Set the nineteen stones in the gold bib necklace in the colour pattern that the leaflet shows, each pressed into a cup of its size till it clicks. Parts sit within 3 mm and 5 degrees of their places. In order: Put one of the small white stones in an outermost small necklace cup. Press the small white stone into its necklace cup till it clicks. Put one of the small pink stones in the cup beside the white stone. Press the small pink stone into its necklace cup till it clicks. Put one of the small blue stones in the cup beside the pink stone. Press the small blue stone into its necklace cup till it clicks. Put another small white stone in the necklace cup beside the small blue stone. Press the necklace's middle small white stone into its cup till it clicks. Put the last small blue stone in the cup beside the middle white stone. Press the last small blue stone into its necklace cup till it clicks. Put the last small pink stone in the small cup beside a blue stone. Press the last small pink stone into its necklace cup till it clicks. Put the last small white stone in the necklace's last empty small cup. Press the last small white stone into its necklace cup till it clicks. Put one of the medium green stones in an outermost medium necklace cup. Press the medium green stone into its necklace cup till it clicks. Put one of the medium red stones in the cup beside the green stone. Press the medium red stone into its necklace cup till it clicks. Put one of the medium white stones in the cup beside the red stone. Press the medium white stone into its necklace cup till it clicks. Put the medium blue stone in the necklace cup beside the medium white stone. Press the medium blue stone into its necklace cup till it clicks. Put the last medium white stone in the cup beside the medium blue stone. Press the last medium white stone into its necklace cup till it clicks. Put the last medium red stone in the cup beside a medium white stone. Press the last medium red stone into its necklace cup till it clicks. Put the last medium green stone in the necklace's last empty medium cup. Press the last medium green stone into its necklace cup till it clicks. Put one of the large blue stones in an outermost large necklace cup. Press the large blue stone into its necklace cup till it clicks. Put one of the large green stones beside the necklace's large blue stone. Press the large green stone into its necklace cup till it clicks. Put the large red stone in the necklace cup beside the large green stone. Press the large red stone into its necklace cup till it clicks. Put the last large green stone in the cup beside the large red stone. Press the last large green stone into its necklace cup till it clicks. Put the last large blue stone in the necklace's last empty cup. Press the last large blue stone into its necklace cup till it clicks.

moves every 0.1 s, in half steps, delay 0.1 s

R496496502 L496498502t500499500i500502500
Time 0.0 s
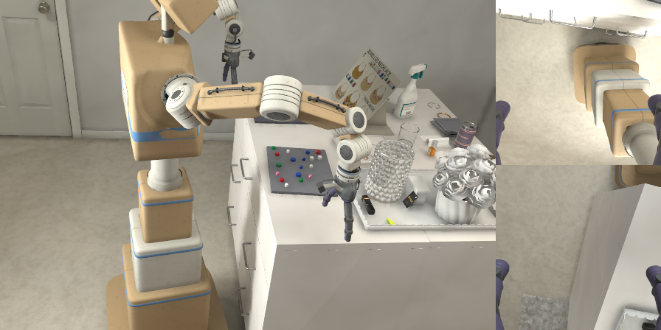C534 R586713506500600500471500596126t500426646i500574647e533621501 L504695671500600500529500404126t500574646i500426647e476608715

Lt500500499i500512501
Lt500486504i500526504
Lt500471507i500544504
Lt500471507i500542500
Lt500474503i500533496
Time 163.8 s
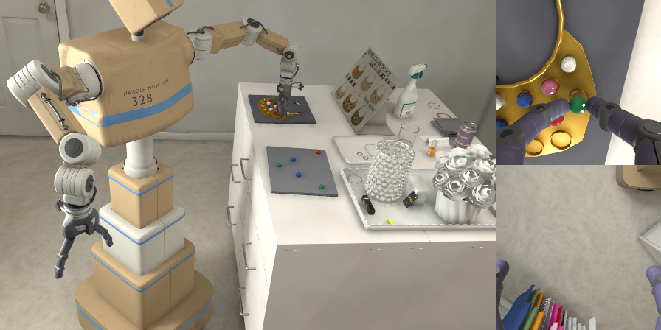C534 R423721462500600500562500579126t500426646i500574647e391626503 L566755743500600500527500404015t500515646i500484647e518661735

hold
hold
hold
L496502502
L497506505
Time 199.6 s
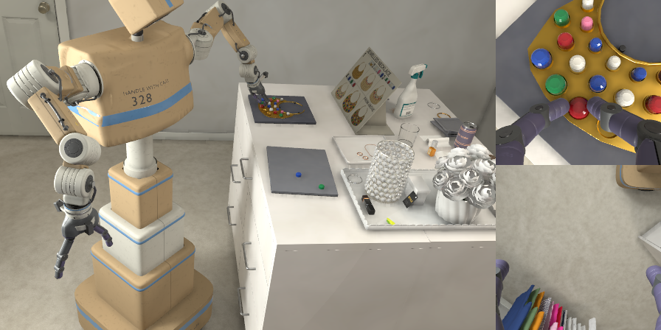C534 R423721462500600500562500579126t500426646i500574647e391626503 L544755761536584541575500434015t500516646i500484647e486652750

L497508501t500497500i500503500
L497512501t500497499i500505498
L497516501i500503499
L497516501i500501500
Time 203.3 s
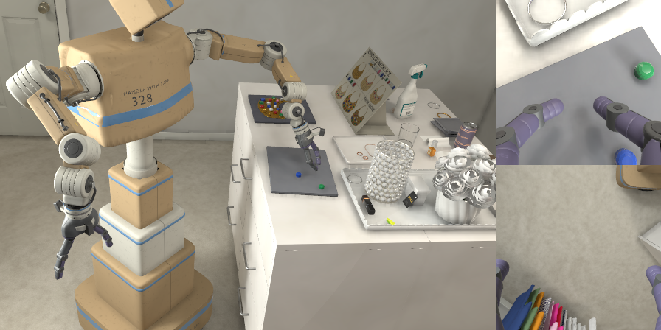C534 R423721461500600500562500579126t500426646i500574647e391626504 L595751623549584478459500409028t500522646i500478646e544669687

L507504415498516499500
L505508436499512497500
L502506465
hold
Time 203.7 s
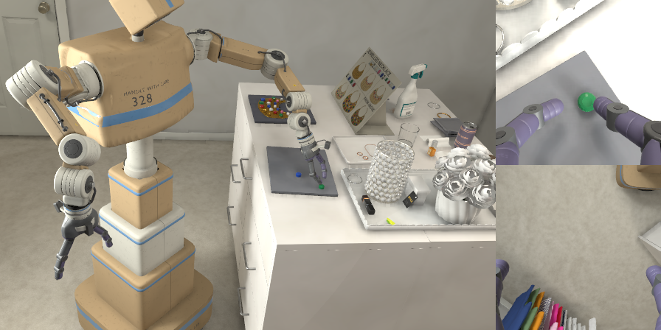C534 R423721461500600500562500579126t500426646i500574647e391626504 L597753609548584474452500412028t500522646i500478646e543671674

hold
hold
hold
hold
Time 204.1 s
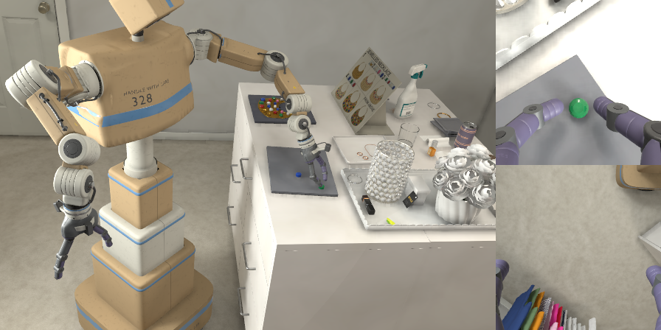C534 R423721461500600500562500579126t500426646i500574647e391626504 L597753609548584474452500412028t500522646i500478646e544671674

hold
L499498504
hold
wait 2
L496508502
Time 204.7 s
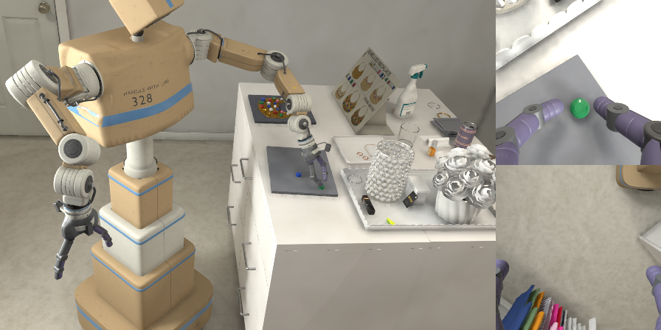C534 R423721461500600500562500579126t500426646i500574647e391626504 L597753609548584474452500412028t500522646i500478646e544671674

L496520502
L497522501
L499518502
hold
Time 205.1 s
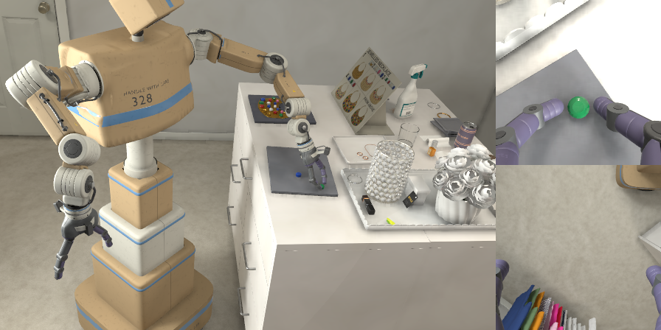C534 R423721461500600500562500579126t500426646i500574647e391626504 L597758609548584474452500412027t500522646i500478646e543674673

L498500503
hold
hold
Lt500495500i500505500
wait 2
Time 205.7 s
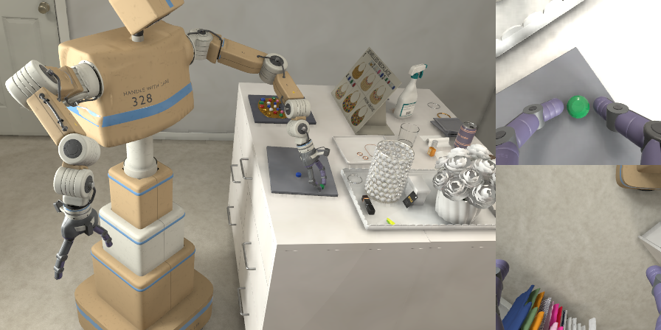C534 R423721461500600500562500579126t500426646i500574647e391626504 L597758609548584474452500412022t500520646i500481647e543674673

Lt500499500i500501500
Lt500498499i500503499
hold
L498490506
L497474508
L497464519500498500500
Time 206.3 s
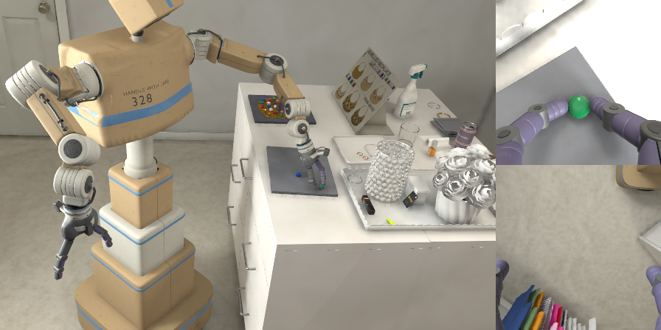C534 R423721461500600500562500579126t500426646i500574647e391626504 L597757609548584474452500412019t500518646i500483646e543673674

L491466542499494502500
L487474569499490502500
L485482591500484500500e499484569
L483490607500480500500e494484573
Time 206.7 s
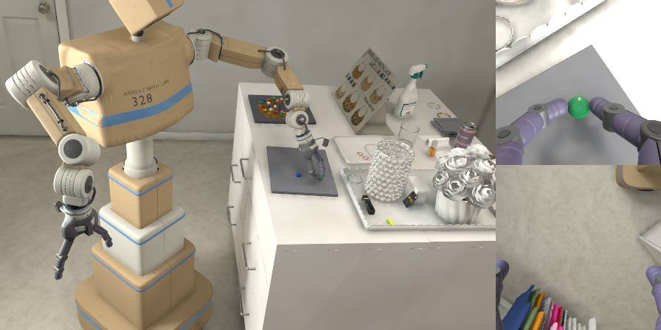C534 R423721461500600500562500579126t500426646i500574647e391626504 L595751619549584476457500410019t500518646i500483646e544669687

L481496610500478500500
L480498609502476501500
L477498605502476501500
L477498605500474500500
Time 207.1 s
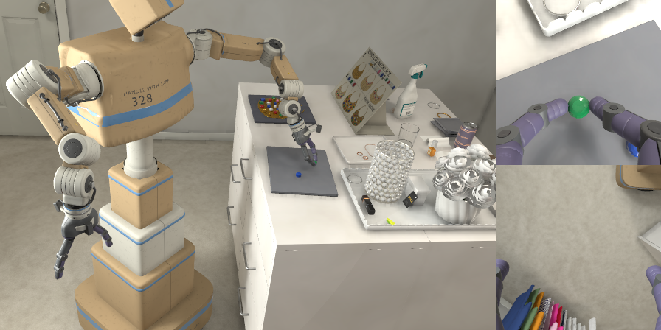C534 R423721461500600500562500579126t500426646i500574647e391626504 L591750642552584485472500404019t500518646i500483646e540667704

L475498609500472500500
L472498606500472500500
L471498604502472501500
L470498602502470501500
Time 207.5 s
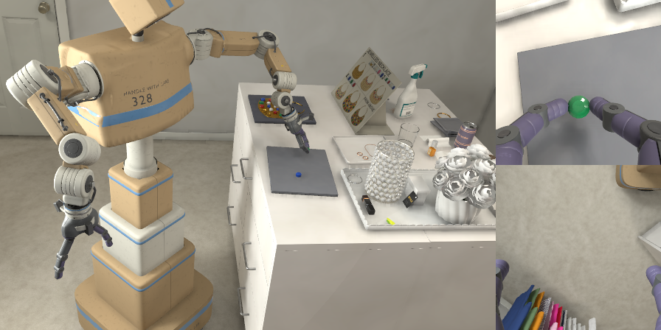C534 R423721461500600500562500579126t500426646i500574647e391626504 L585750665555584495492500400019t500518646i500483646e533665718

L468498601500468500500
L464498604500466500500
L462498602500464500500
L462498600502464501500
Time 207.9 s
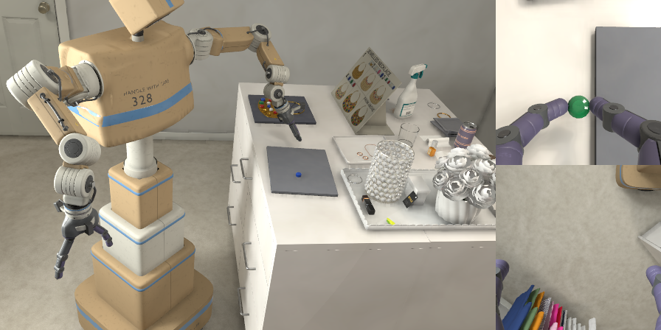C534 R423721462500600500562500579126t500426646i500574647e391626504 L577750690554584510519499402019t500518646i500483646e525663729

L458498597502464501500
L457498599502462501500
L455498595500462500500
L455498592500462500500
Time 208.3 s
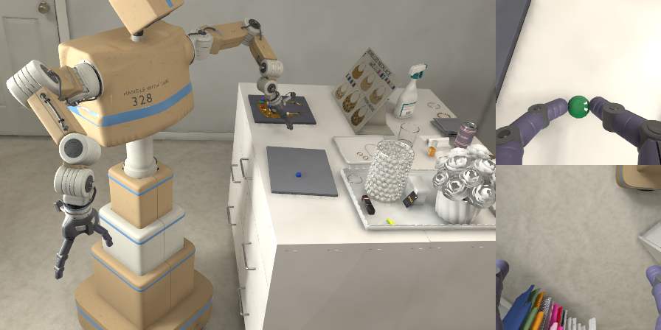C534 R423721462500600500562500579126t500426646i500574647e391626503 L569750708550584523542500409019t500518646i500483646e517660737

L454498594500462500500e461490529
L453498591502462501500e464496524
L452498589502462501500
L452500589502462501500
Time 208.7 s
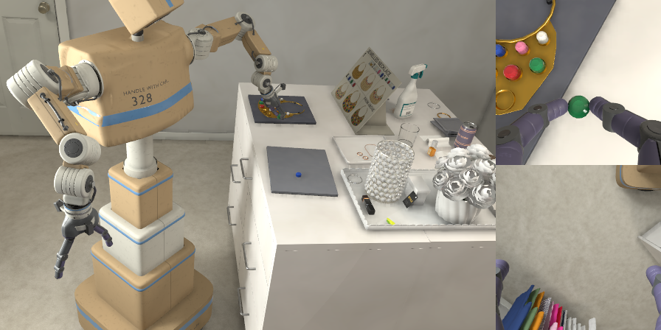C534 R423721462500600500562500579126t500426646i500574647e391627504 L559750728541584535565500424019t500518646i500483646e508658743

L452500589500462500500
L456502579500464500500
L464504565500470500500
L474512550500480500500e487502508
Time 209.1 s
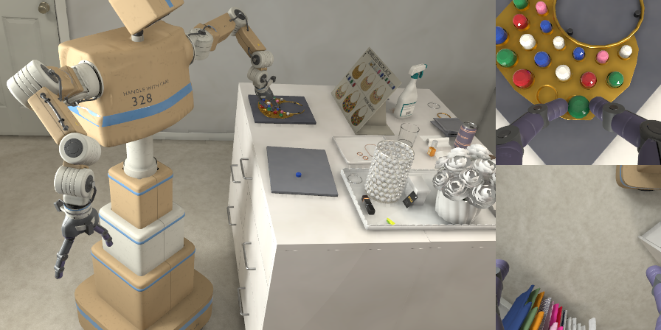C534 R423721462500600500562500579126t500426646i500574647e391626503 L550751746531584545583500444019t500518646i500483646e501655746

L482522534
L490520518
L494508508
hold
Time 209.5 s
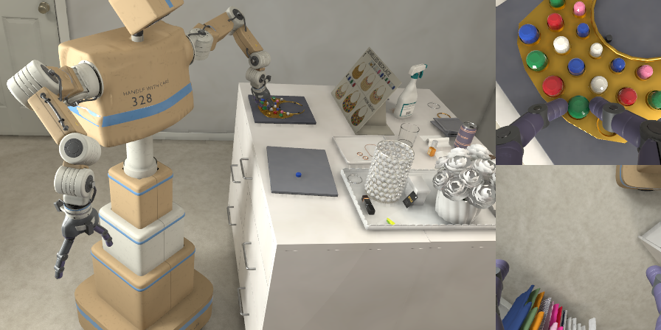C534 R423721462500600500562500579126t500426646i500574647e391627504 L547755752528584547586500449019t500518646i500483646e500656746

hold
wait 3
L498498499
hold
hold
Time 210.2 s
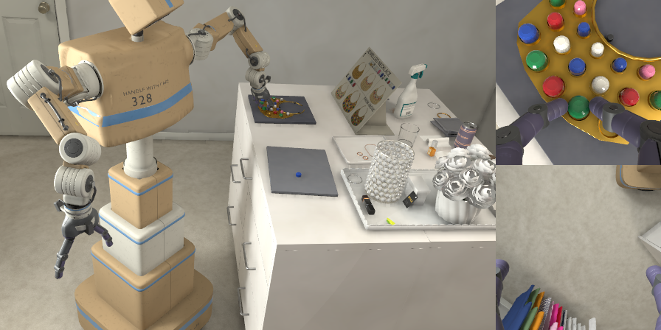C534 R423721462500600500562500579126t500426646i500574647e391627504 L547755752528584547586500449019t500518646i500483646e500656746

hold
L497502501
L496506499
L496508499
L498506499
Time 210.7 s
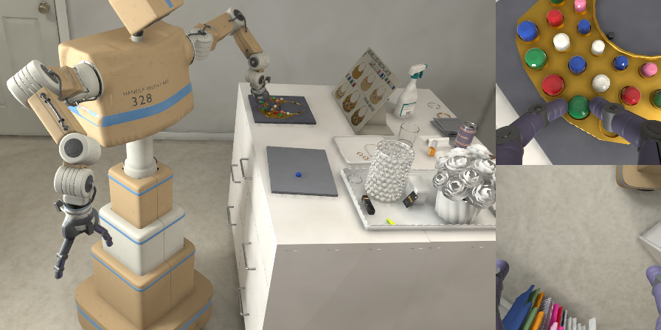C534 R423721462500600500562500579126t500426646i500574647e391627504 L546757752528584547586500449019t500518646i500483646e501656746

hold
hold
Lt500499500
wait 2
Li500501500
L497494501t500501500i500499500
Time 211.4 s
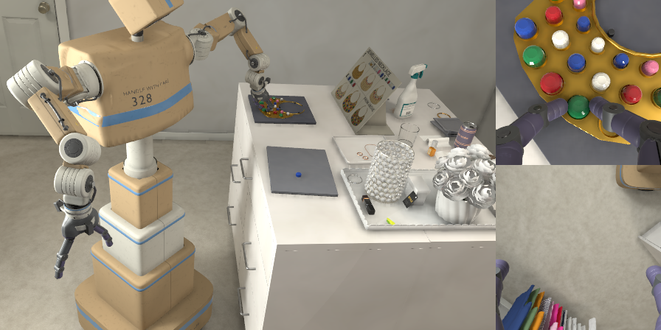C534 R423721462500600500562500579126t500426646i500574647e391627504 L547757752528584547586500449019t500518646i500483646e501656746

L497484501t500502500i500497500
L497476501i500498500
L497482501i500498500
L499492502t500501500
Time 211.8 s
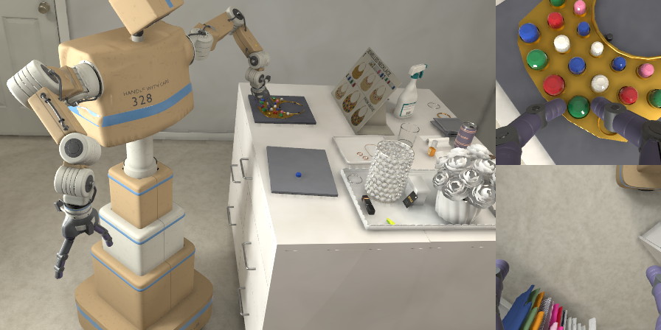C534 R423721462500600500562500579126t500426646i500574647e391627504 L546754752528584546586500449023t500520646i500480646e499655747

Li500499500
Lt500501500i500499500
Lt500495500i500505500
Lt500495500i500505500
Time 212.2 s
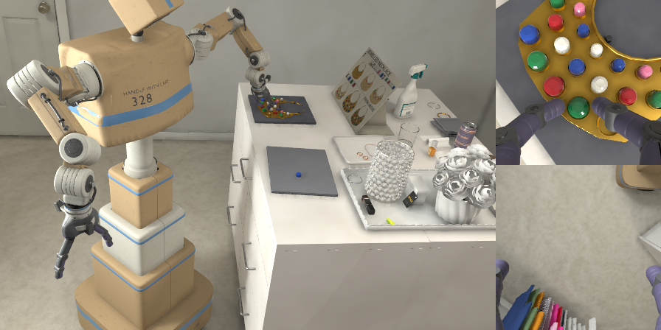C534 R423721462500600500562500579126t500426646i500574647e391627504 L547754752528584546586500449021t500519646i500481647e500655747

L497500501
hold
L499502502t500497499i500505498
L499508502t500498500i500503500
